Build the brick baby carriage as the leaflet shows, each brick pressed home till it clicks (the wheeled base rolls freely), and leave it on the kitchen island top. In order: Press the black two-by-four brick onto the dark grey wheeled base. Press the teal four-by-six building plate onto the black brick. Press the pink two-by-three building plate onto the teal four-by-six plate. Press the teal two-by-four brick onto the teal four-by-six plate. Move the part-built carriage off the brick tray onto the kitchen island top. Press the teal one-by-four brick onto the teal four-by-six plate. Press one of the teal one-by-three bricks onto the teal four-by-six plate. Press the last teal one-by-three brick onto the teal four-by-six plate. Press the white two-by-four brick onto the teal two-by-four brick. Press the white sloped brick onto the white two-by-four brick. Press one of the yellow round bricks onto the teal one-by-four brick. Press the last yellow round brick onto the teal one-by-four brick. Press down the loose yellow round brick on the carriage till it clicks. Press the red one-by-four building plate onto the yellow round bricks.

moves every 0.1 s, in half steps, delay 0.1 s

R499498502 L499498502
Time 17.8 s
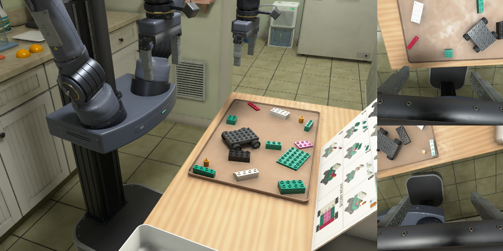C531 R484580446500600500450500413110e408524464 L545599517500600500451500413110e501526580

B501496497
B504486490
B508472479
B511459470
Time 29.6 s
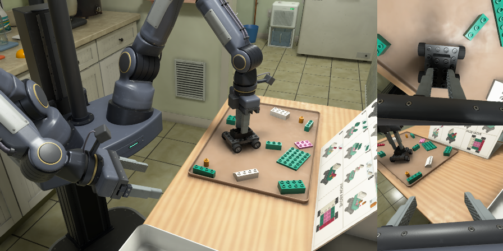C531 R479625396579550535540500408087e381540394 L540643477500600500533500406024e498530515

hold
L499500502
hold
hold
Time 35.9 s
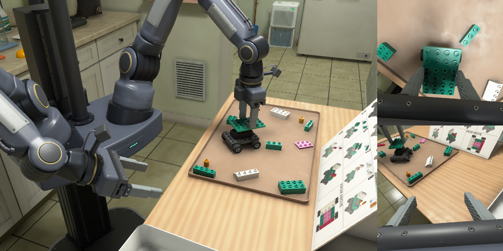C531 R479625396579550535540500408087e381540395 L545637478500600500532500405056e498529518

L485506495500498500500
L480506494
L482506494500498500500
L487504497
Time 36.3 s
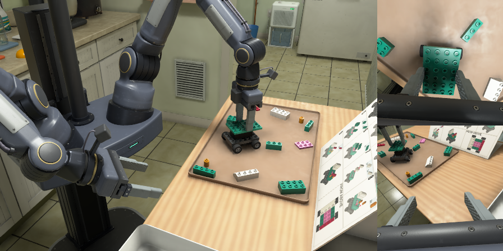C531 R479625396579550535540500408087e381540395 L542638477500600500533500405056e497529517

L494504499
L496506501
L498506500
L499506502
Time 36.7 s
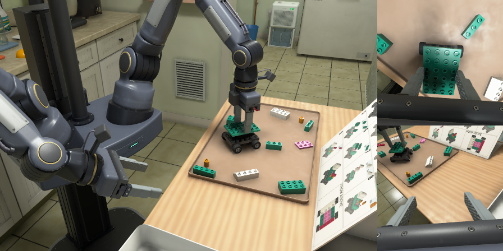C531 R479625396579550535540500408087e381540395 L541640477500600500533500406056e497529517

L500506502
L499510502
L499512502
L499514502
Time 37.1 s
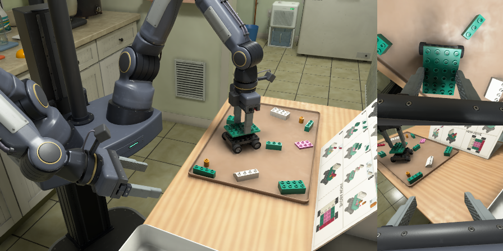C531 R479625396579550535540500408087e381540394 L541640477500600500533500406056e498529516

L499516502
L499520502
L499522502
L499522502
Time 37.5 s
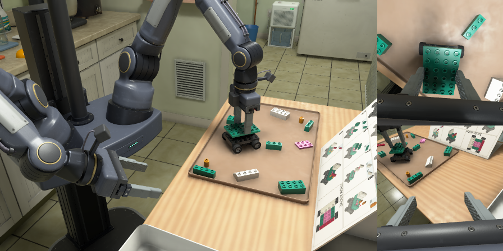C531 R479625396579550535540500408087e381540394 L541641477501600500533500406056e498529516

L499520502
L499522502
L499524502
L499526502
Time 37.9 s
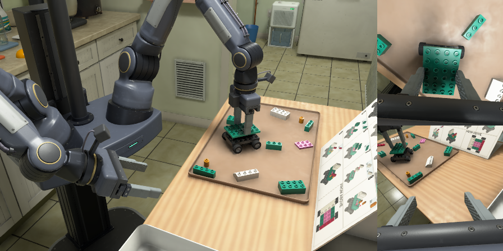C531 R479625396579550535540500408087e381540394 L541641477501600500533500406056e498529516

hold
L497528503
hold
hold
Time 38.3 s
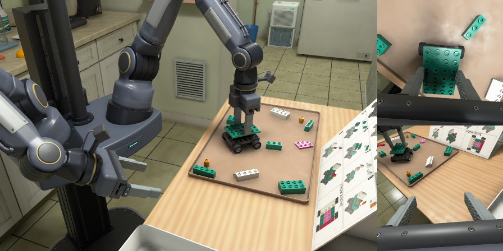C531 R479625396579550535540500408087e381540394 L541641477501600500533500406056e498529515

hold
hold
L499520502
L499512502
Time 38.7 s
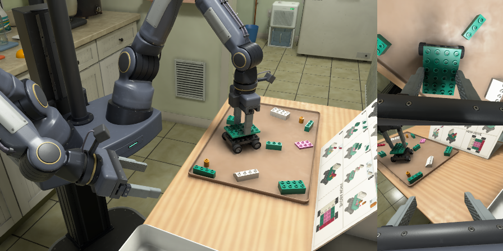C531 R479625396579550535540500408087e381540394 L541641477501600500533500406056e498529516

L499506502
L497500503500500502510
L497500503500500500507
hold
